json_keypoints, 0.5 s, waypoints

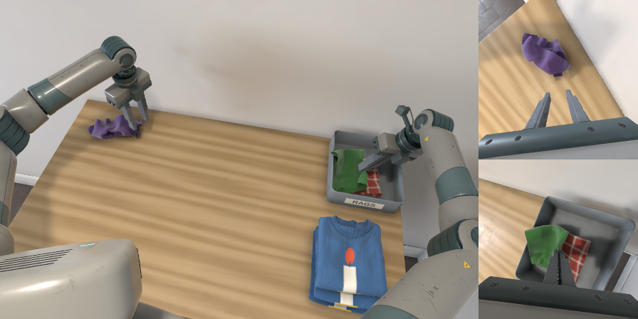R 754 -381 67, 7 36 -93, 32 -89 -33, 3. L 708 332 104, 0 0 -100, 92 -38 0, 40. Base. Camera 55 -149 961, 57 13 -81, 26 -97 2
{"right": {"points": [746.1, -424.6, 178.6, 750.8, -370.5, 71.0, 758.1, -391.1, 63.4]}, "left": {"points": [708.6, 332.2, 223.8, 736.1, 320.7, 103.8, 680.7, 343.6, 103.9]}, "base": [0.0, 0.0, 0.000]}

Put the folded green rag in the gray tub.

{"right": {"points": [749.8, -467.3, 162.9, 754.2, -406.0, 59.4, 760.4, -423.2, 51.4]}, "left": {"points": [708.5, 332.7, 223.7, 736.0, 321.0, 103.7, 680.6, 343.9, 103.7]}}
